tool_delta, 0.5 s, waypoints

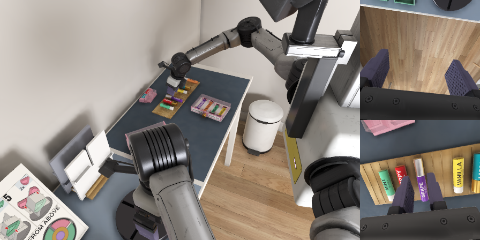R -49 772 1036, -26 96 13, 47 0 88, 25. L -40 469 248, -2 100 0, 47 0 88, 94. Base. Camera 834, -1 68 73, 100 1 0

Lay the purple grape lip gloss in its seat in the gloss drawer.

R490499534500500500500 L500500500
